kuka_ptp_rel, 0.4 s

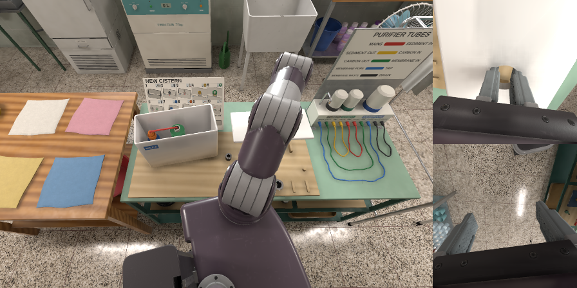R joints 27 -3 19 126 0 39 -27, 295 -306 451, 0 0 -100, 0 100 0, 94. L joints 52 56 25 69 0 30 -63, 348 555 202, 0 0 -100, 19 98 0, 21. Torso joints 899. Base. Head 76 60. Camera -40 70 998, 12 49 -87, 97 -24 0

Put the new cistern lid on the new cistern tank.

R: PTP_REL {A1 -0.07, A2 0.05, A3 0.00, A4 -0.05, A5 -0.02, A6 0.02, A7 0.09}
L: PTP_REL {A1 6.88, A2 -14.65, A3 1.11, A4 10.89, A5 0.51, A6 2.41, A7 -5.21}
L: GRIP(40.2)
